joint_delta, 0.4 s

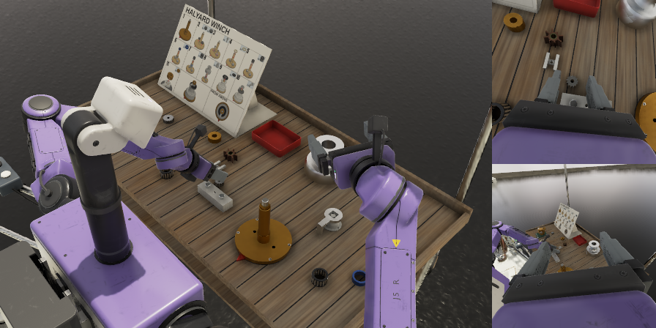R joints 151 76 75 111 130 56 -41, 438 -176 477, 49 85 -20, 87 -47 13, 94. L joints 126 78 47 139 25 74 56, 491 267 58, 70 3 -72, 5 -100 0, 50. Torso joints 680. Base. Camera -183 -618 1070, 50 56 -66, 75 -66 1

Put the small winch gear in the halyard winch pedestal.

L446464481465450451567500 B500500500
